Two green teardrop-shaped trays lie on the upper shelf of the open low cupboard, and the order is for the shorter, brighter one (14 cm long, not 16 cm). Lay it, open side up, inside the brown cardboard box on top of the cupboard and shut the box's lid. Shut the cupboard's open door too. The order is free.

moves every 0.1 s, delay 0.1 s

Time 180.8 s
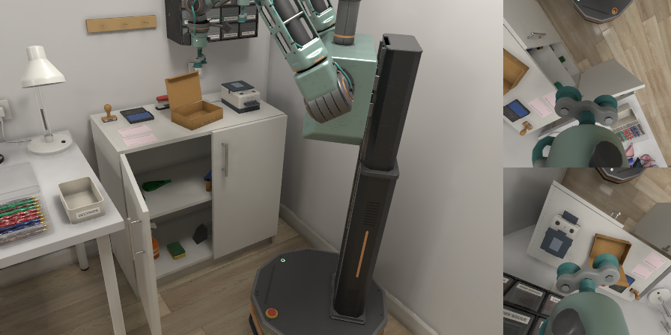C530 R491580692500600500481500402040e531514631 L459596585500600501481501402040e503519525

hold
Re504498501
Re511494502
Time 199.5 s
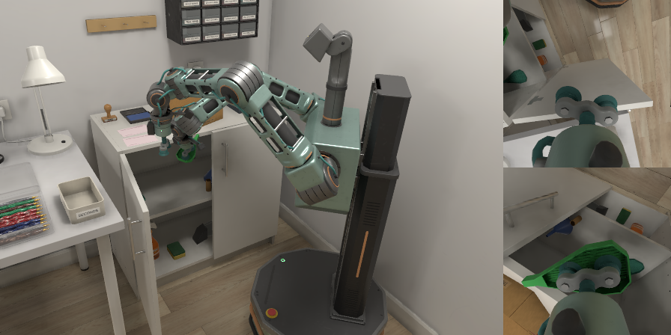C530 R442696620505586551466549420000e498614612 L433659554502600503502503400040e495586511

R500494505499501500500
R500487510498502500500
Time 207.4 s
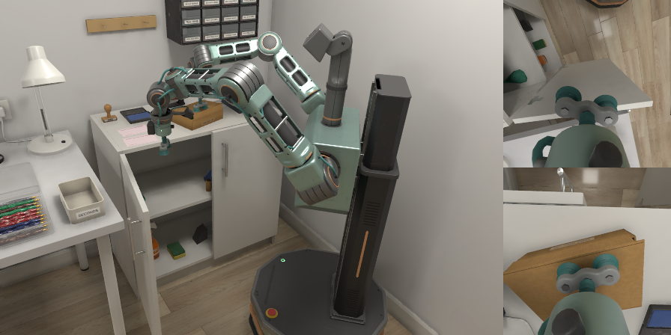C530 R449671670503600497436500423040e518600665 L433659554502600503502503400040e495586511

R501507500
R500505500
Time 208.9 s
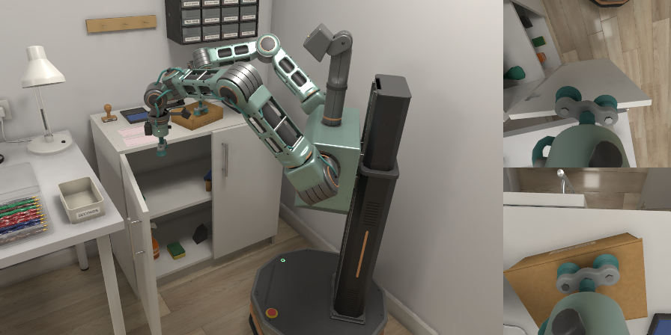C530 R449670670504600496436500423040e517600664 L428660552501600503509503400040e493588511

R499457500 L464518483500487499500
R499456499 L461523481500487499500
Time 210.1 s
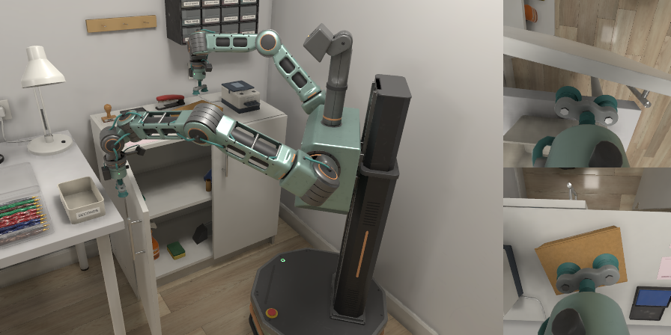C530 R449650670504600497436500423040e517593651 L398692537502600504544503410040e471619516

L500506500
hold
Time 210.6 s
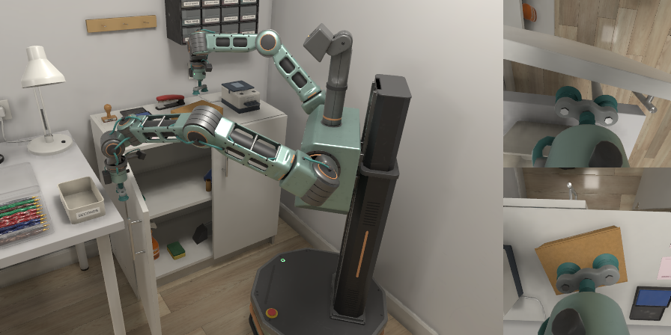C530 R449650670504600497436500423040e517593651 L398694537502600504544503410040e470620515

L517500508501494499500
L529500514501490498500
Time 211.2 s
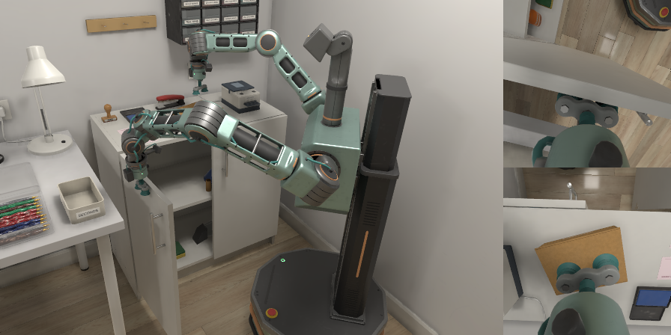C530 R449650670504600497436500423040e517593651 L417695548507599510567503425040e473612506

L530502526506482494500
L527502527506482494500
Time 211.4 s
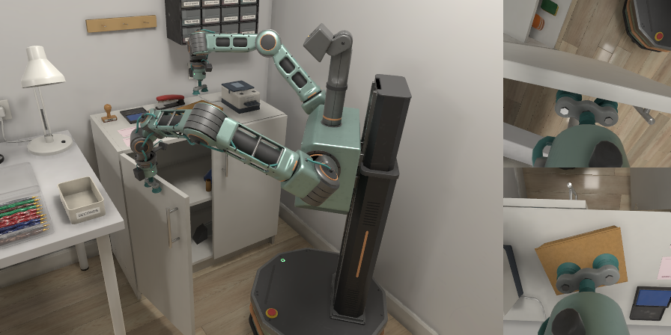C530 R449650670505600497436500423040e517593651 L424695554509598515576503435040e473613502

L525502529507482494500
L522502531507482495500
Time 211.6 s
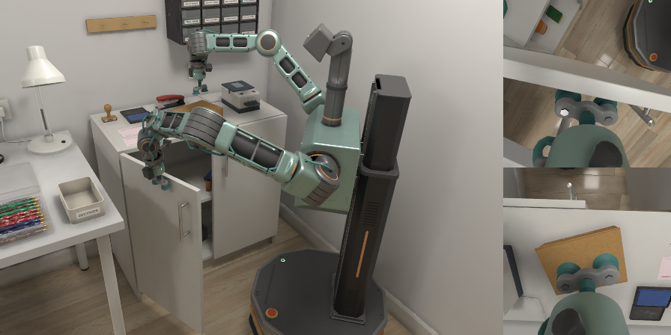C530 R449650670504600497436500423040e517593651 L428695558510598519582503443040e472614500

L520503532507483495500
L518502534508483496500e492519492
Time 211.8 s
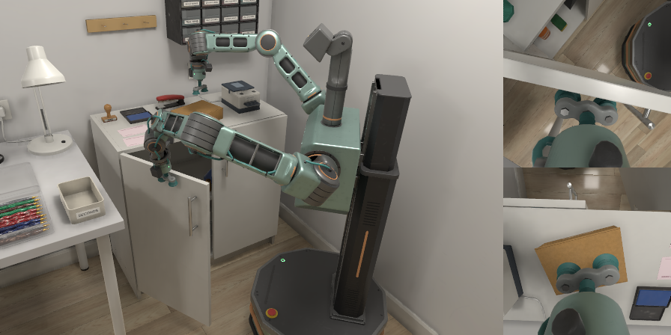C530 R449650670504600497436500423040e517593651 L432696565511596526589502454040e471616498

L517503535508482497500e492519494
L514502536509482497500
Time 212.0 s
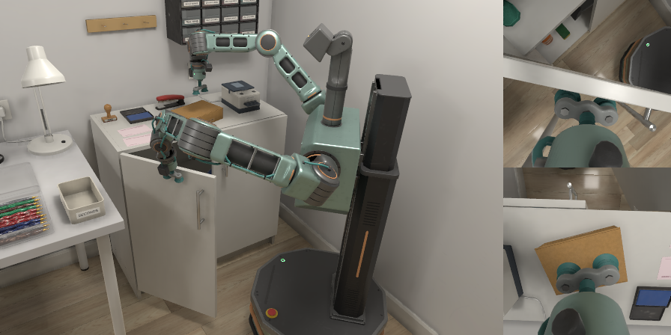C530 R449650670504600497436500423040e517593651 L437697574509594534595502470040e469621496

L512502537509482497500
L509502537509482498500
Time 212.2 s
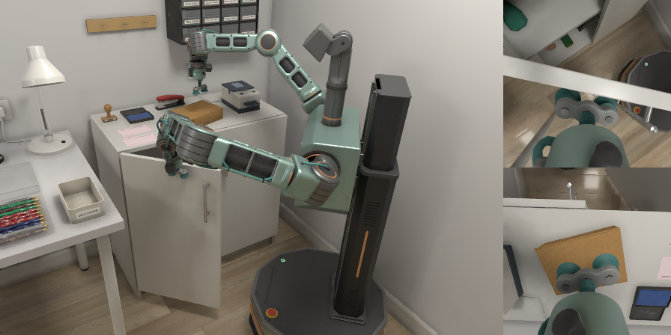C530 R449650670504600497436500423040e517593651 L439697580507592539598502479040e468623496

L507503538508482499500
L504502538508482500500
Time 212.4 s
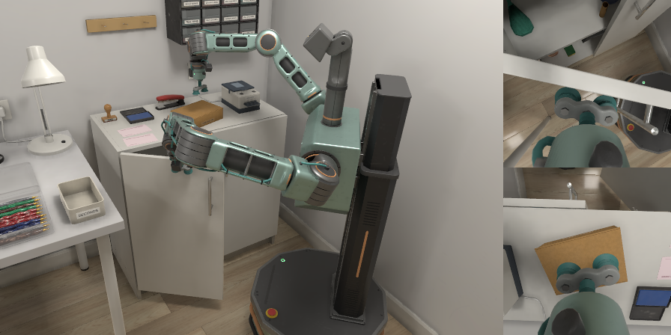C530 R449650670504600497436500423040e517593651 L441698590501589546600501496040e466628499

L502502538509483500500
L499502537509483501500
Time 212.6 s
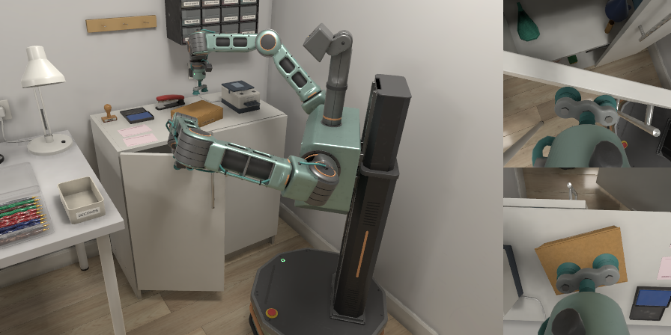C530 R449650670504600497436500423040e517593651 L441698598495586552600501508040e465630502

L497502535508483501500
L495501533507485501500
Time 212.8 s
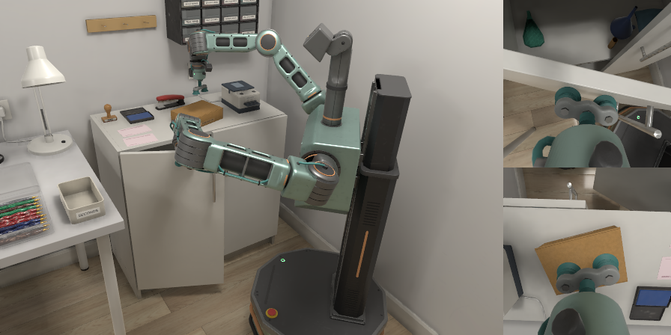C530 R449650670504600497436500423040e517593651 L440699606488582555598500521040e465633507

L494502529506486502500
L494501525505488502500
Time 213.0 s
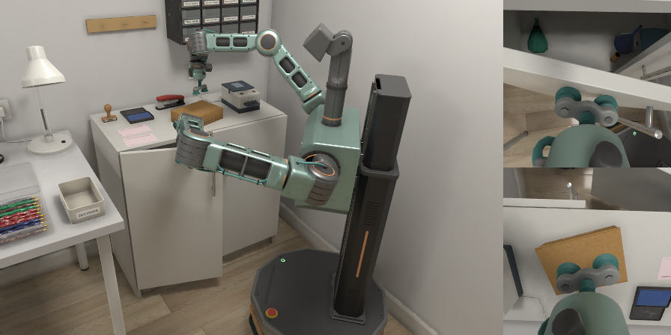C530 R449650670504600497436500423040e517593651 L439699611483581557596500528040e465634509

L493501522504489501500
L493500520503490501500
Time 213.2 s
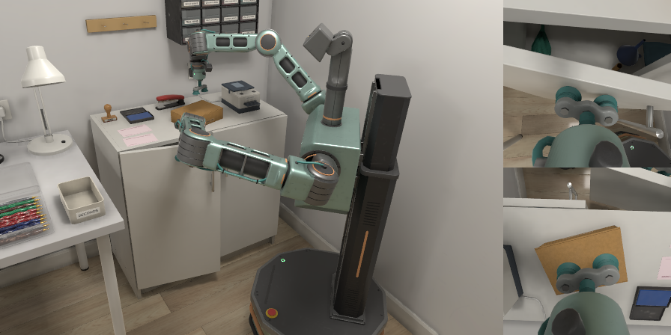C530 R449650670504600497436500423040e517593651 L438699617476578558592500538040e465636516

L493500518502491501500
L493500516501492501500
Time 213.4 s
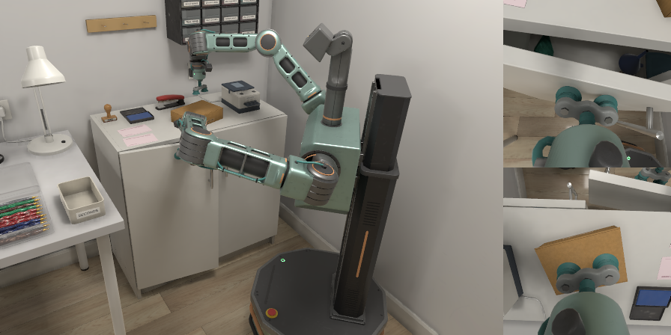C530 R449650670504600497436500423040e517593651 L436699621472577557590500544040e465636520

L493500514501492501500
L494500513501493501500
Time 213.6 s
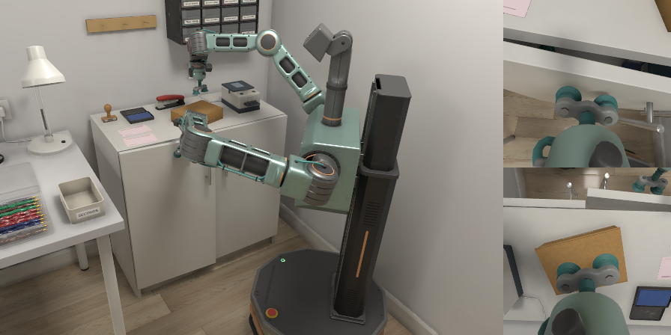C530 R449650670504600497436500423040e517593651 L435699623469577556588500548040e466637522

L495500512500494501500
L496500508500496500500
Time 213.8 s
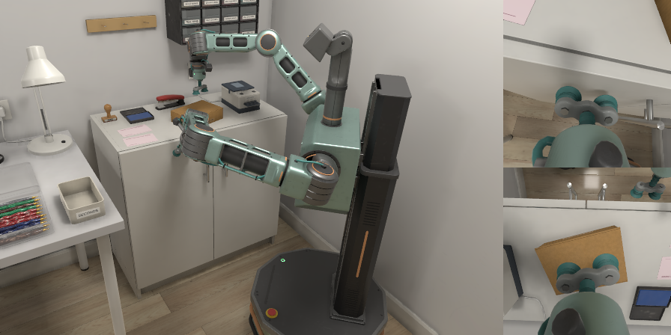C530 R449650670504600497436500423040e517593651 L433699627466576555585500553040e467637527

L497500505500497500500
hold
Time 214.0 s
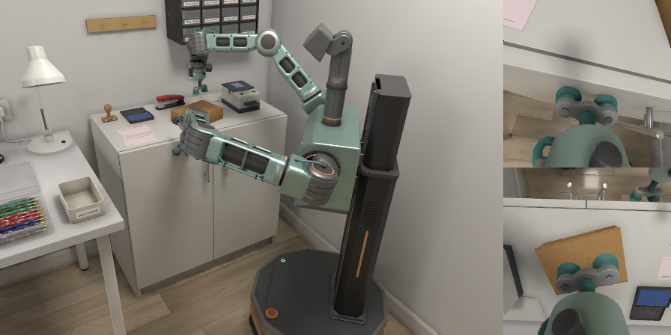C530 R449650670504600497436500423040e517593651 L433699628465576554583500555040e467637529

hold
hold
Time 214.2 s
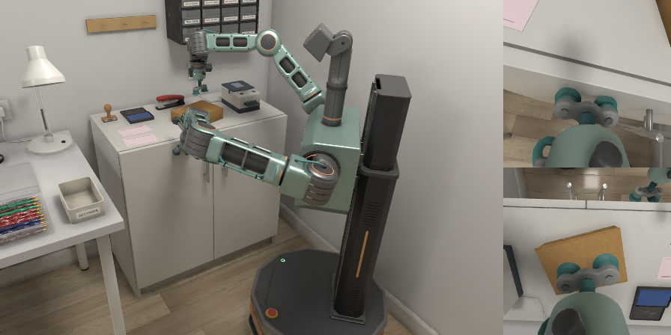C530 R449650670504600497436500423040e517593651 L433699628464576554583500556040e467637529

L502497496
L505494491
L511489483
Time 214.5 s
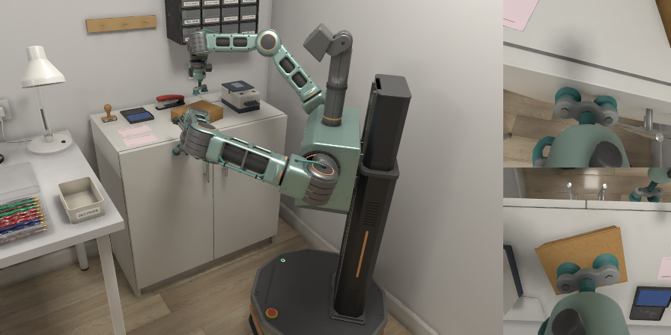C530 R449650670504600497436500423040e517593651 L433699627464576554583500556040e467636527

L516485477
L518482473
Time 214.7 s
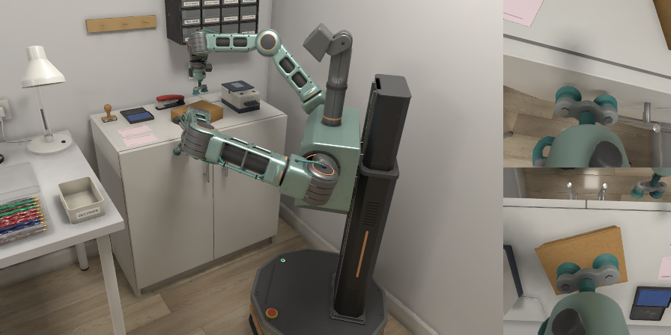C530 R449650670505600497436500423040e517593651 L435697624464576554583500556040e467635525

L518484473e498490473
L514487480
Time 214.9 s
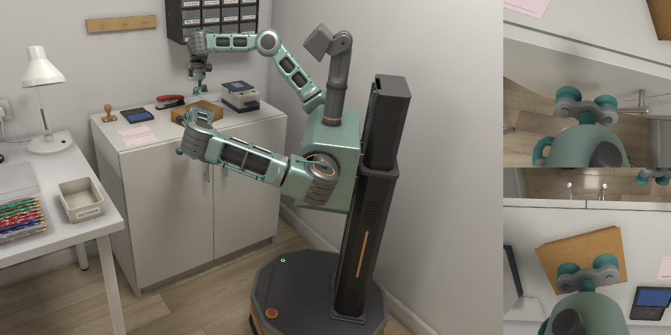C530 R449650670504600497436500423040e517593651 L439693618464576554583500556040e466632519

L509492487
L504496494
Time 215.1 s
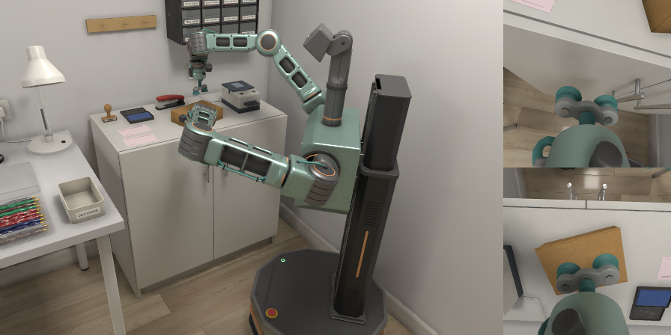C530 R449650670504600497436500423040e517593651 L442690614464576554583500556040e466631514

hold
hold
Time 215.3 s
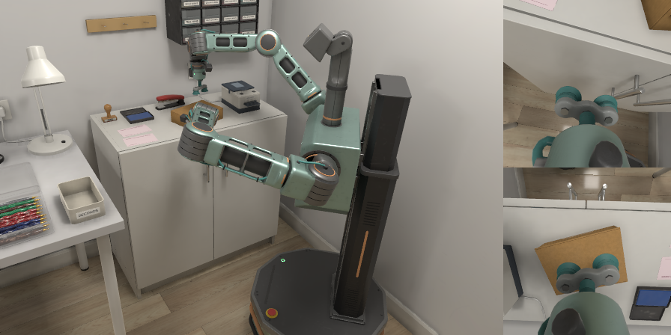C530 R449650670504600497436500423040e517593651 L443689612464576554583500556040e466630512

hold
hold
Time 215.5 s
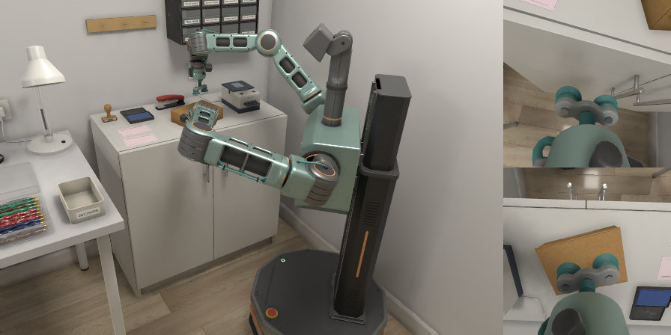C530 R449650670504600497436500423040e517593651 L443689612464576554583500556040e466630512

hold
hold
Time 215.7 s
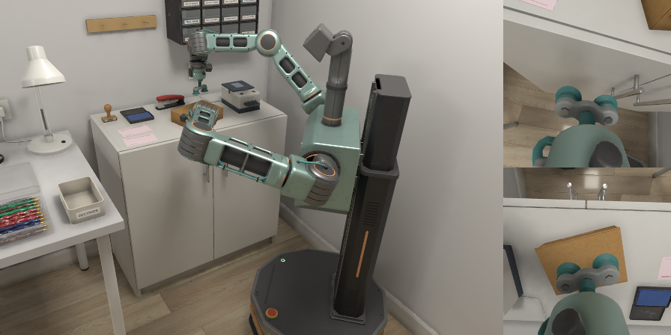C530 R449650670504600497436500423040e517593651 L443689612464576554583500556040e466630512

hold
hold
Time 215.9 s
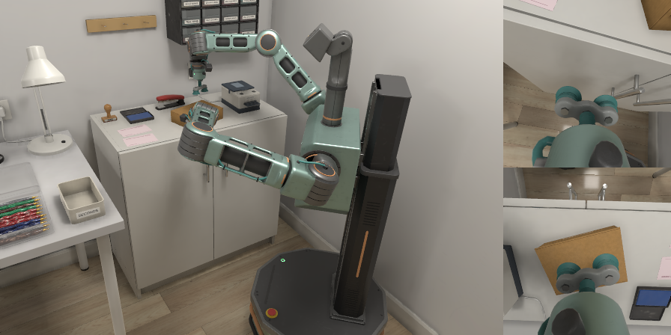C530 R449650670504600497436500423040e517593651 L443689612464576554583500556040e466630513

hold
hold
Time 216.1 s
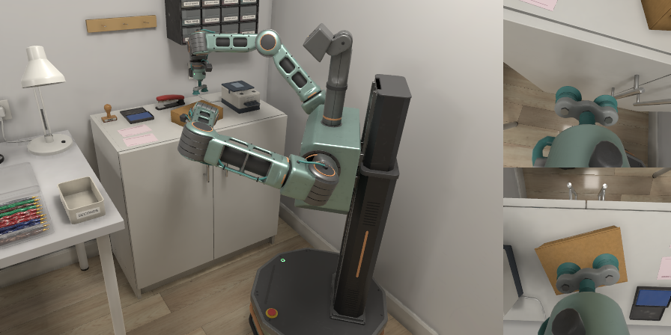C530 R449650670504600497436500423040e517593651 L443689612464576554583500556040e466630513

done
